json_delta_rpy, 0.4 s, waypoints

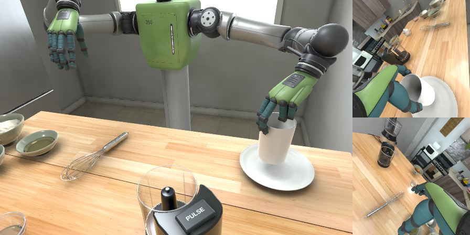R 588 0 313, 0 0 -100, 90 43 0, 96, tips 15 -12 123, 21 106 124, 4 106 125, -13 107 122, -28 104 102. L 491 556 155, 1 0 -100, -80 60 -1, 75, tips 15 -1 125, 24 -90 125, 6 -92 125, -10 -43 56, -22 -42 51. Camera 1043 566 484, -75 -42 -51, -45 89 -7

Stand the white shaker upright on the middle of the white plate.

{"right": {"position": {"x": 0.1, "y": -0.2, "z": 0.0}}, "left": {"position": {"x": -6.1, "y": 15.4, "z": -21.4}, "rotation": {"roll": 0.2, "pitch": 0.1, "yaw": -0.1}, "grip": 0.63, "thumb": {"thumb_x": 1.0, "thumb_y": -20.9, "thumb_z": -0.3}, "index": {"index_x": -1.1, "index_y": 12.1, "index_z": 0.0}, "middle": {"middle_x": 0.1, "middle_y": 11.6, "middle_z": -1.0}, "ring": {"ring_x": 0.2, "ring_y": 0.6, "ring_z": 0.2}, "little": {"little_x": 0.5, "little_y": 0.4, "little_z": 0.2}}}
